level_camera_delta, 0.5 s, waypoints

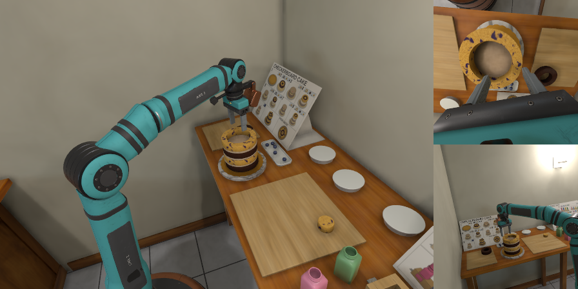R 7 515 876, 0 100 0, -53 0 85, 69. Base. Camera 702, -9 56 82, 99 16 0

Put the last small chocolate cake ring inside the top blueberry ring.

R516513623501500499441 B500500500
